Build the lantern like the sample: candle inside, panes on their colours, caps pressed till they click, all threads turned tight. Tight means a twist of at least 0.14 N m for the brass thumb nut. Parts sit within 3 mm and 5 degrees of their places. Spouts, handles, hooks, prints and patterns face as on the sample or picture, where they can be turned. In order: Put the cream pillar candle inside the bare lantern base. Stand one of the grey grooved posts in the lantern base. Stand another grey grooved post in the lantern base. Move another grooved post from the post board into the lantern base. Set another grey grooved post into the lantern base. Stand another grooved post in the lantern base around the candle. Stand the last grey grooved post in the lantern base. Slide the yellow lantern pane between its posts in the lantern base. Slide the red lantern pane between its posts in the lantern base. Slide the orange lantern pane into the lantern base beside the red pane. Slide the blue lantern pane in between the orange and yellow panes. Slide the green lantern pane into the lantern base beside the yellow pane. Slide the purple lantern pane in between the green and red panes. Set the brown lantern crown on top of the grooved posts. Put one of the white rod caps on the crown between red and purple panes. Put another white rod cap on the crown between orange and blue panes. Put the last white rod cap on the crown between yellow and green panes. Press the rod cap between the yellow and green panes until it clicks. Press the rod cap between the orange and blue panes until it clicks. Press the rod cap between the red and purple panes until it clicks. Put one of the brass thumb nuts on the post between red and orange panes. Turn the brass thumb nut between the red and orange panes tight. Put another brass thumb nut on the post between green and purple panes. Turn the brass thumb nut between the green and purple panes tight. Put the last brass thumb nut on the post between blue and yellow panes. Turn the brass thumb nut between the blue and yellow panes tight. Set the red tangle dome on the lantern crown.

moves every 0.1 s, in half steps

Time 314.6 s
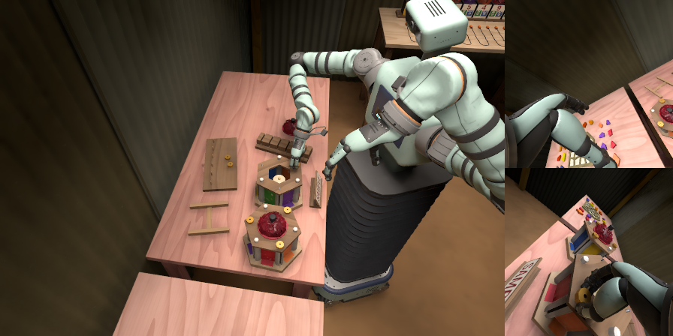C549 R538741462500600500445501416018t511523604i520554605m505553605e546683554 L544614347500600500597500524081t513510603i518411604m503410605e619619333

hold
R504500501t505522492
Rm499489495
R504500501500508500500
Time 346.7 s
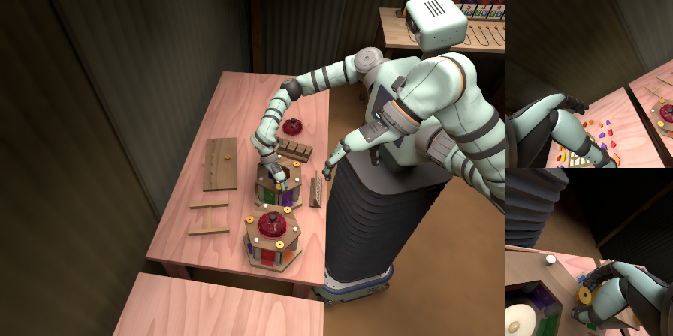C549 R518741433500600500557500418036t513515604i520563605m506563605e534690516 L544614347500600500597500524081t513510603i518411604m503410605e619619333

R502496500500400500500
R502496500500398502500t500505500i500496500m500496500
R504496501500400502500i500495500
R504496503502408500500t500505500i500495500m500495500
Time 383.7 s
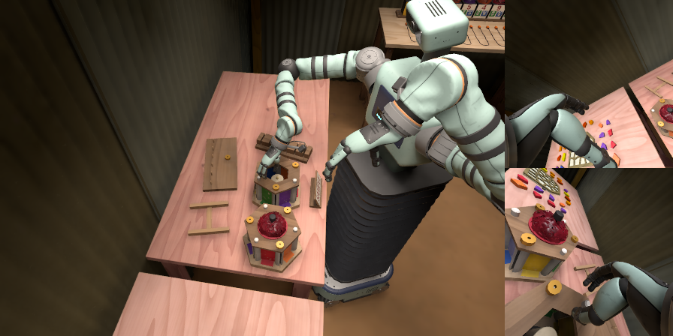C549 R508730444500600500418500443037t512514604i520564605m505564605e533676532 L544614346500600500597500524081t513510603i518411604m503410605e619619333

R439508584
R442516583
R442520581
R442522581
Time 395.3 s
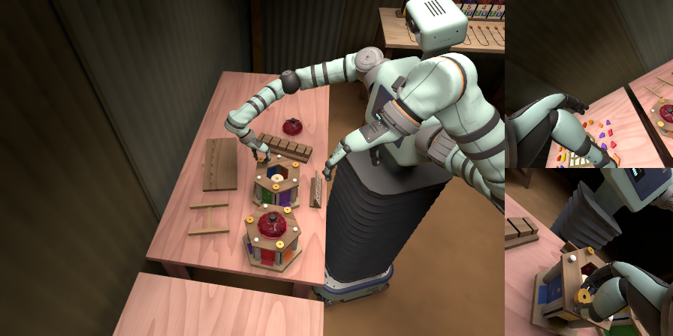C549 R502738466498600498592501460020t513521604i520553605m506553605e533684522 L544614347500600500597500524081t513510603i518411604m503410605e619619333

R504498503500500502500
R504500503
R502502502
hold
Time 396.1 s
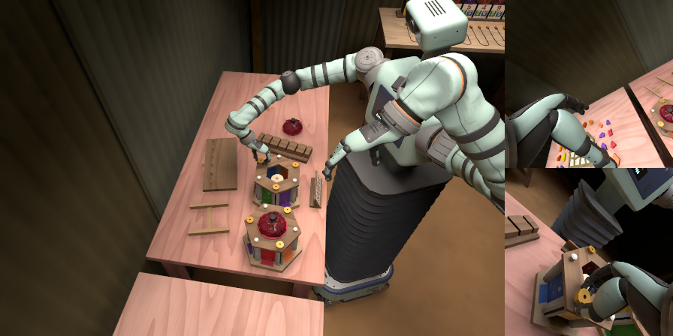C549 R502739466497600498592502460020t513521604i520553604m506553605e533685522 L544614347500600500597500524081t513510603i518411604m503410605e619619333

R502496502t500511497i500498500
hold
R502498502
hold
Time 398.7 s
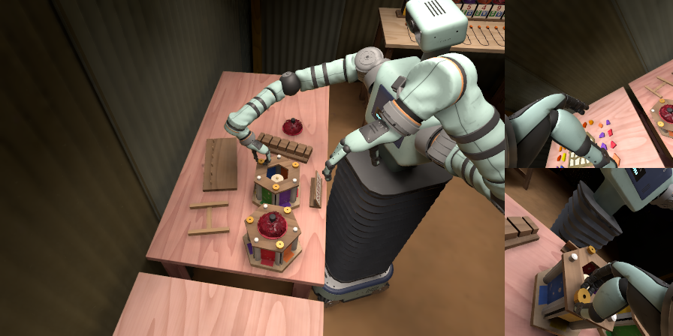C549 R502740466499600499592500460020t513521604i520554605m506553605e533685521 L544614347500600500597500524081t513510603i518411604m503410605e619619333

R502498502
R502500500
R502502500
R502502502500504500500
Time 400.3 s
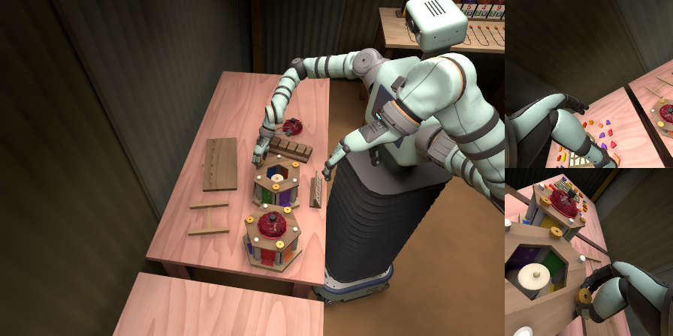C549 R502741466500600499428500431019t511522604i520554605m506554605e546689551 L544614347500600500597500524081t513510603i518411604m503410605e619619333

R504500501498610502500
R504498501498610500500
R504498501500610498500
R504500501502606498500t501507499m500493497
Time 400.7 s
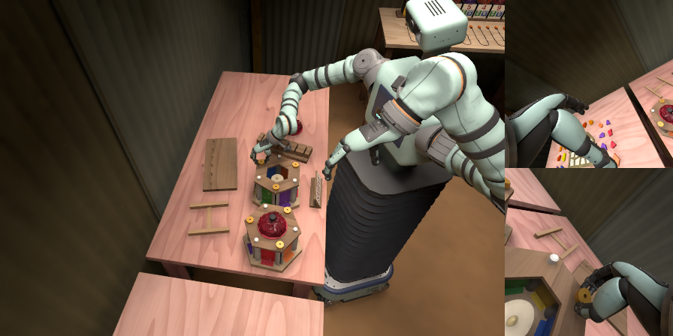C549 R502741466500600498400500506019t513522604i520554605m505554605e545701538 L544614347500600500597500524081t513510603i518411604m503410605e619619333

R504498499502590500500t500502500i500499500m500498500
R506498499502570502500t499500500i500501500m500501500
R506498499502540500500t500499500i500502500m500501500
R504498501502514500500t500498500i500502500m500501500
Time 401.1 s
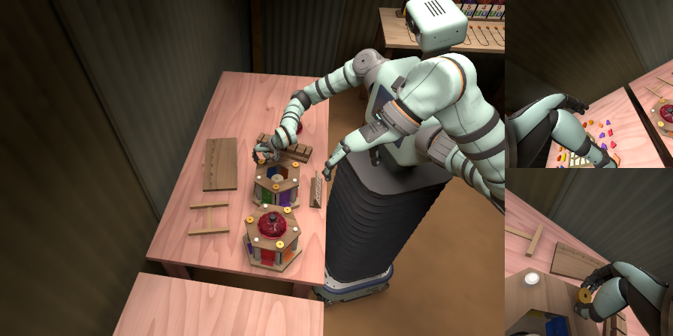C549 R502741466499600498416500555022t512522604i521556605m505557605e547709524 L544614347500600500597500524081t513510603i518411604m503410605e619619333

Rt500497500i500502500m500501500
Rt500494500i500507500m500506500
Rt500496500m500507500
R502498500500494500500
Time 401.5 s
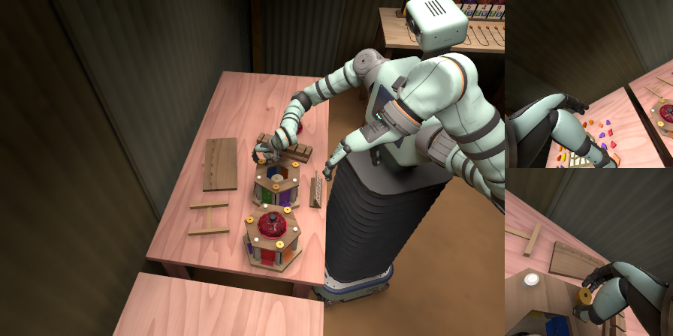C549 R502741466499600499417500556032t512517604i521562605m505561605e547710523 L544614347500600500597500524081t513510603i518411604m503410605e619619333

R500494502502482498500m500502500
R499492504502460498500
R502494502500434498500i499500500
R502496502500412500500
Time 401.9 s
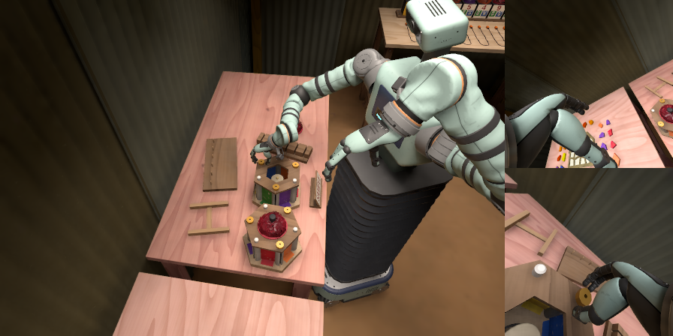C549 R502740466500600500404500529035t512516604i520563605m505564605e545705531 L544614346500600500597500524081t513510603i518411604m503410605e619619333

R501498504498400500500
R501498504498396500500
R501496504498396500500
R502496502498396500500
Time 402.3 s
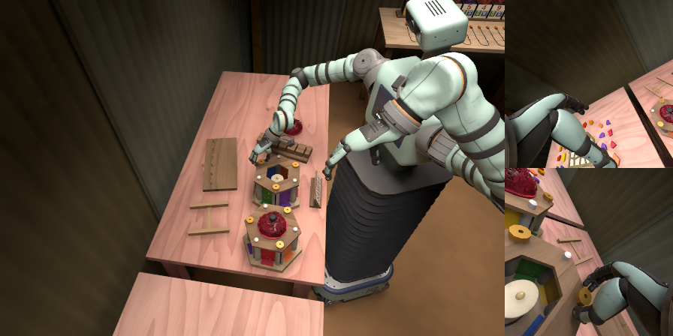C549 R502741466500600501411501454035t512516604i520563605m505564605e547695547 L544614347500600500597500524081t513510603i518411604m503410605e619619333

R502496500498396500500
R500496500498398500500
R498496502498398500500
R500496502498398498500
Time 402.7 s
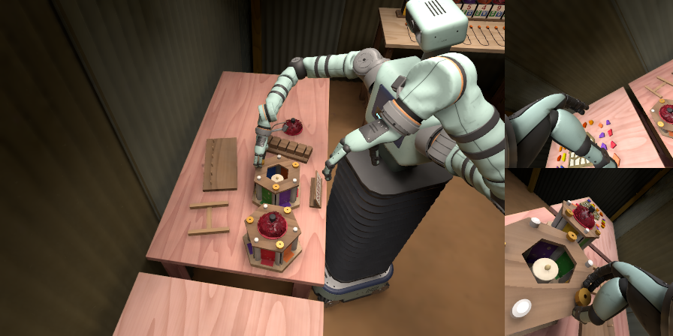C549 R502741466499600501469501405035t512516604i520563605m505564605e544686550 L544614347500600500597500524081t513510603i518411604m503410605e619619333

R502494500498398498500
R502494498498396500500
R502496498498396500500
R502496500500396500500
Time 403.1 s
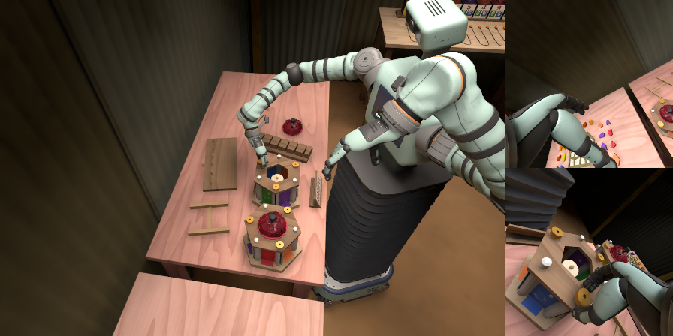C549 R502740466500600500544500410035t512516604i520563605m505564605e538687538 L544614347500600500597500524081t513510603i518411604m503410605e619619333

R502496500500396500500
R504496501502396500500t501504501i500495500m500495500
R504498501502398500500
R502498500502408500500t501504500i500495500m500495500
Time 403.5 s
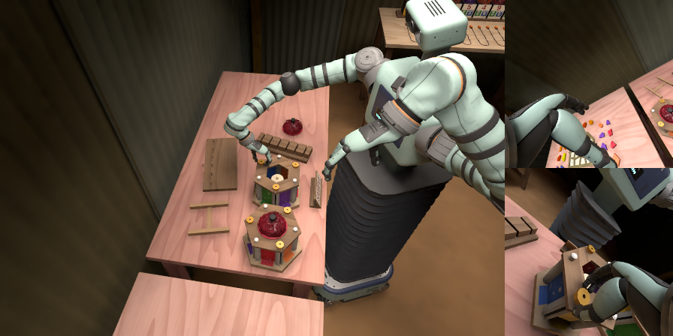C549 R502740466500600499591499459031t512518605i520561605m505561606e532685518 L544614347500600500597500524081t513510603i518411604m503410605e619619333

R502496502502428502500t500505500i500495500m500494500
R502496502504468503500t500505500i500495500m500495500
R503498505504516501500t500505500i500495500m500494500
R503498505502556500500t500499500i500499500m500494500
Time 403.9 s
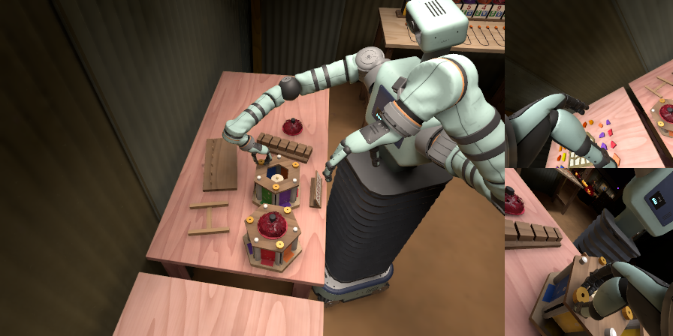C549 R502740465500600500600500491021t512522605i520556606m505554606e532683511 L544614346500600500597500524081t513510603i518411604m503410605e619619333

R501498506500588500500m500494500
R501498504500606502500t501506499i500497499m500499499
R501498504500610502500t502511498i500495499m500498498
R501498504498610500500t502515496i499493498m500496497e532510600
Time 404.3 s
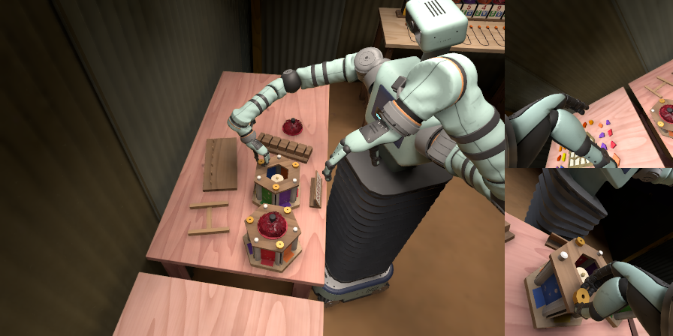C549 R502740466499600501569501427019t511522605i520554605m505553606e536687530 L544614347500600500597500524081t513510603i518411604m503410605e619619333

R501498504498612500500
R504498503498612500500t503513497m500494498
R504498503500610500500
R506498503500610500500t504512497
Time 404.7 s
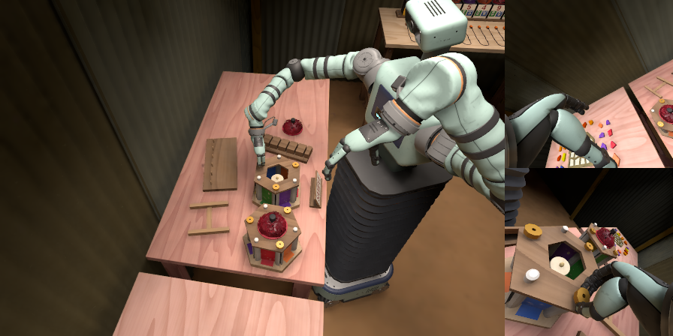C549 R501740466500600501502501400018t511523604i520555605m505553605e542685548 L544614347500600500597500524081t513510603i518411604m503410605e619619333

R506500501498610502500e519500530
R506500499498608502500
R506498499498610502500
R504498499498612502500
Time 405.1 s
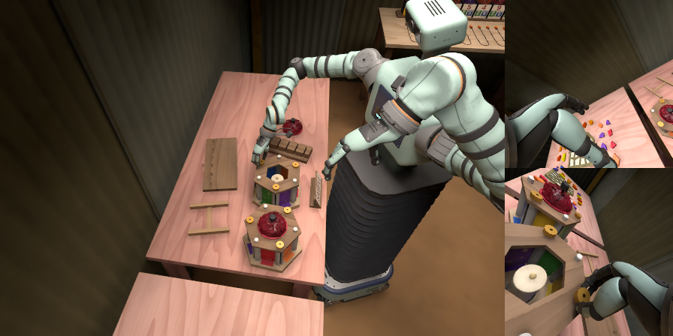C549 R502740466501600501422501438018t511523604i520555605m505553606e545688550 L544614347500600500597500524081t513510603i518411604m503410605e619619333

R504498499500612502500
R505498497500610502500
R503498496500610502500
R503496496502602502500t502506499i500496499m500497499
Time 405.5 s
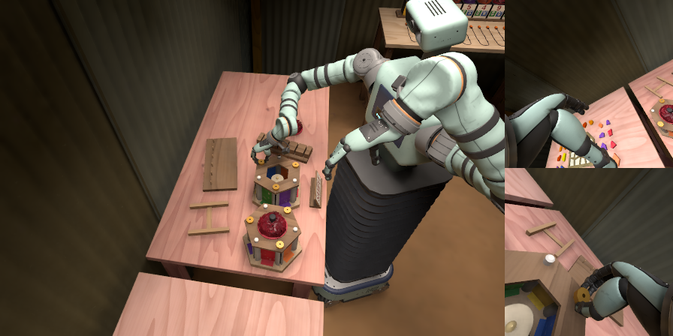C549 R502740466501600499401501516018t511523605i520555605m505553606e543699536 L544614347500600500597500524081t513510603i518411604m503410605e619619333

R503496496502584502500t501500500i500501500m500500501
R501496496502554502500t500499500m500501500
R502498498502524502500t501499500i500502500m500502500
R502498498t501498500i500502500m500502499
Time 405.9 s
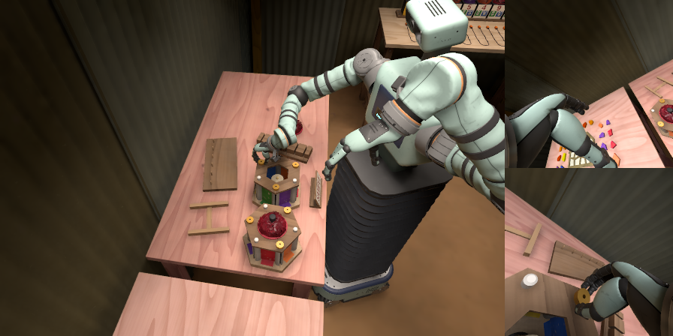C549 R502740466500600500417500555022t510521605i520556605m505555606e543704525 L544614347500600500597500524081t513510603i518411604m503410605e619619333

R502498500500502500500t501498500i500503500m500502499
Rt502492500i500507500m500509499
R502496500t501495500i500506500m500510499
Ri500504500m500506500
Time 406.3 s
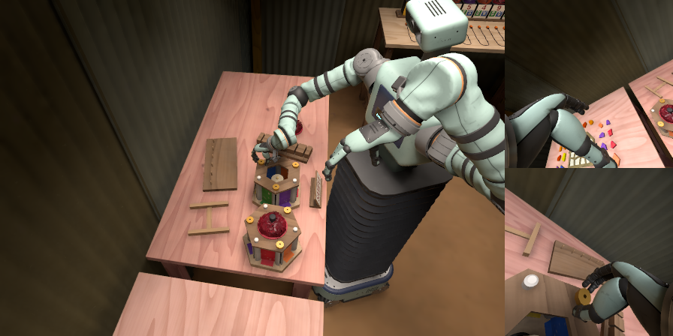C549 R502740466500600500417500556034t512516605i520562605m505563605e543704524 L544614347500600500597500524081t513510603i518411604m503410605e619619333

Rm500501500
R502498502500494500500t501500500
R501498504500482500500
R501498504500460500500
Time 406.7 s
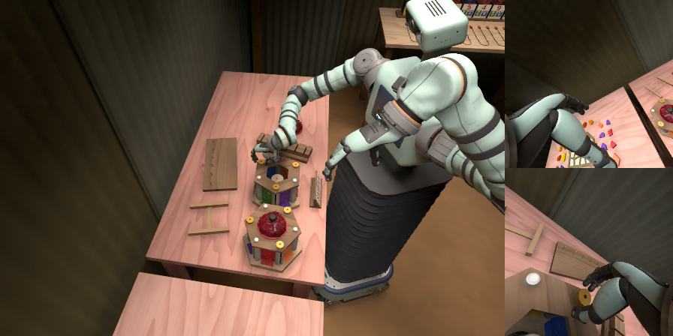C549 R502740466500600500414500551036t513515605i520563605m505564605e543704526 L544614347500600500597500524081t513510603i518411604m503410605e619619333

R501498504498432500500
R501496504498412500500e504460578
R502496502500402500500
R502496502498398500500
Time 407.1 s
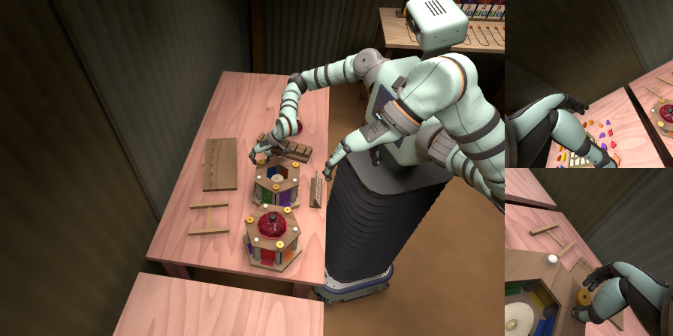C549 R502740466500600501400500492036t513515605i520563605m505564605e544697540 L544614347500600500597500524081t513510603i518411604m503410605e619619333

R502498502498396500500
R502496502498396500500
R502496502498396498500
R502496500498398500500
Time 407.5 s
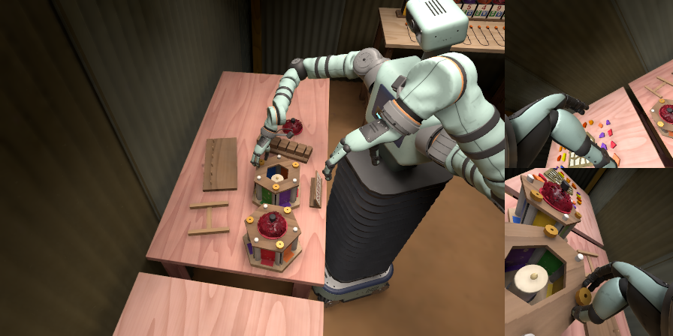C549 R502741466500600502435501424036t513515605i520563605m505564605e545687551 L544614347500600500597500524081t513510603i518411604m503410605e619619333

R500496502496398499500
R498494502498398498500
R500494498498398498500
R502494498498396500500
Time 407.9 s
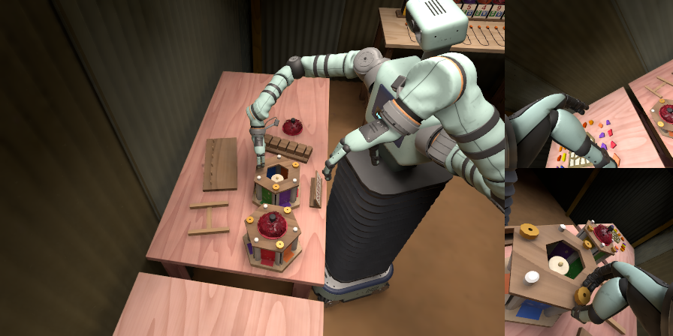C549 R502741466500600501506501400036t513515605i520563605m505564605e541684546 L544614347500600500597500524081t513510603i518411604m503410605e619619333

R502496498498396500500
R502496498500396500500
R502496500500396500500
R504496501502396500500t500506500i500494500m500495500
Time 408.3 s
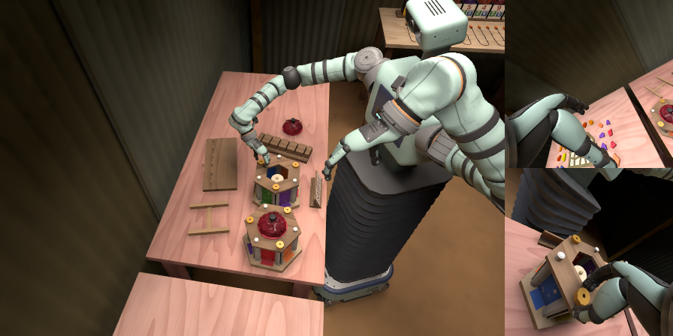C549 R502740466500600499575499434036t513515605i520563605m505564605e534685528 L544614347500600500597500524081t513510603i518411604m503410605e619619333

R504498501502396502500
R502498502502408502500i500494500m500495500
R502496502502430502500t500505500i500494500m500495500
Rt500505500i500494500m500495500
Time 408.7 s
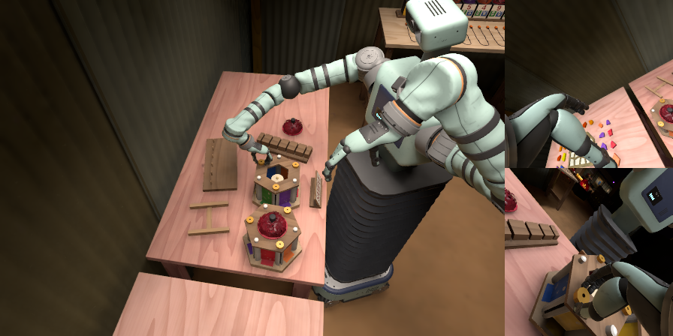C549 R502740466500600499599499489025t513521605i520557606m505559605e532683511 L544614347500600500597500524081t513510603i518411604m503410605e619619333

R501498504504514501500t499500500i500499500m500495500
R501498504502556500500m500495500
R501498504500588500500t500504499i499496499m500499500
R501498504500606500500t502509498i499493499m500499499
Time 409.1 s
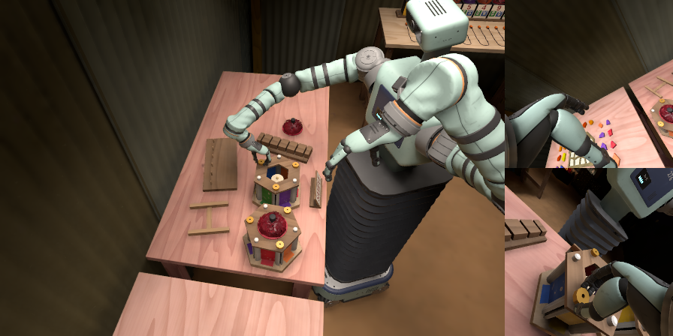C549 R502740466500600500592500461021t512521605i520556606m506554606e532684519 L544614347500600500597500524081t513510603i518411604m503410605e619619333

R501498504500610500500t503513497i499492498m500498498e523510602
R501498504500610500500t503514497m500496498
R503498505500612500500
R503496505498612502500t504512497
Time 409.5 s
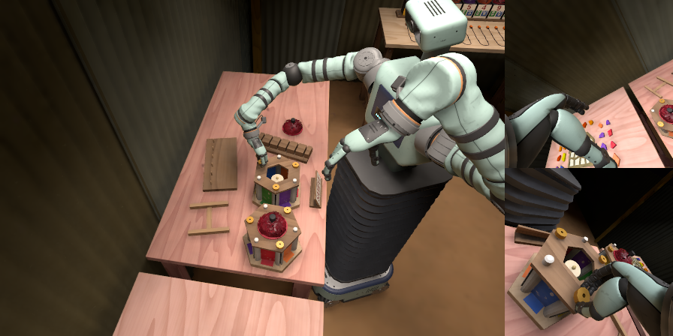C549 R501741466500600502533502406018t511524605i520555606m506554605e539685540 L544614347500600500597500524081t513510603i518411604m503410605e619619333

R504498503498610502500i499492498
R504498503498610500500
R506498501498606500500
R506498499498604500500
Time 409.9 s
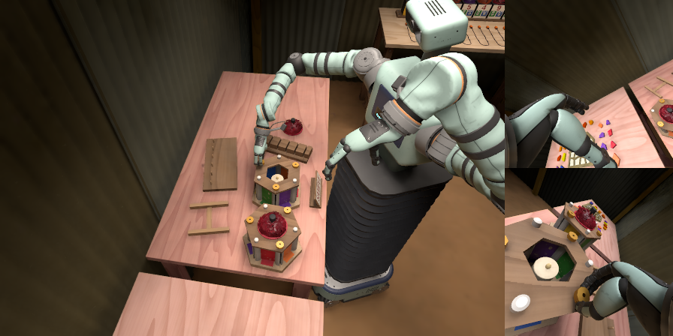C549 R502741466501600501454502411018t511524604i521555606m506554605e543682551 L544614347500600500597500524081t513510603i518411604m503410605e619619333

R506498499498608502500
R504496499500612502500
R504496499500612502500t505511497
R503496496500612502500
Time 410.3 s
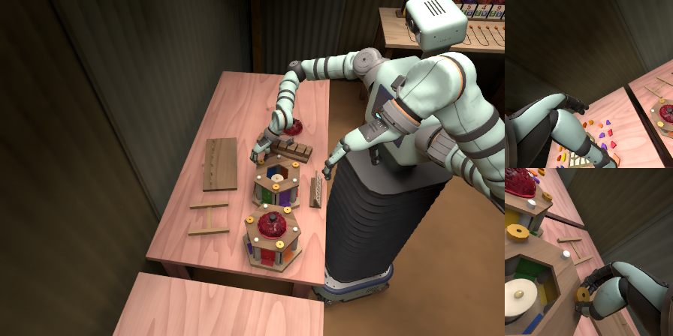C549 R502740467501600500404501473018t512524604i521555606m506554605e543690545 L544614347500600500597500524081t513510603i518411604m503410605e619619333

R503498496502612502500
R503496496502602502500t503507499i499495499m500498500
R501496496502584502500t500501500i500499500m500501500
R500496498502558502500t500499500i500501500m500501500
